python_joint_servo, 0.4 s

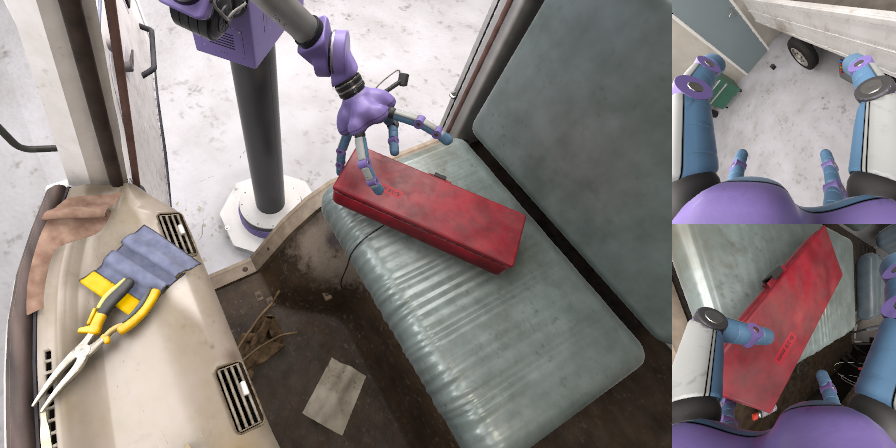R joints -9 147 139 66 -42 -163, 551 -364 119, 68 -20 -71, -8 -98 20, 109, tips 0 -31 163, 140 0 161, 0 97 179, -143 1 159. L joints 52 95 103 -147 114 -87, 472 685 491, 73 42 -54, 58 -80 15, 195, tips 0 110 179, 110 0 179, 0 -110 179, -110 0 179. Camera 580 -964 817, -11 49 -86, 93 35 8
right.servo_j([-0.163, 2.573, 2.419, 1.157, -0.732, -2.838])
right.gripper.move(0.109)
right.move_thumb(0.000, -0.031, 0.163)
right.move_index(0.140, 0.000, 0.161)
right.move_middle(0.000, 0.097, 0.179)
right.move_ring(-0.143, 0.001, 0.159)
left.servo_j([0.913, 1.665, 1.795, -2.562, 1.994, -1.525])
left.gripper.move(0.195)
left.move_thumb(0.000, 0.110, 0.179)
left.move_index(0.110, 0.000, 0.179)
left.move_middle(0.000, -0.110, 0.179)
left.move_ring(-0.110, 0.000, 0.179)

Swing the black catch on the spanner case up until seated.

right.servo_j([-0.159, 2.549, 2.443, 0.968, -0.675, -2.751])
right.move_index(0.140, 0.000, 0.160)
right.move_ring(-0.138, -0.003, 0.162)
left.servo_j([0.910, 1.668, 1.795, -2.557, 1.989, -1.521])
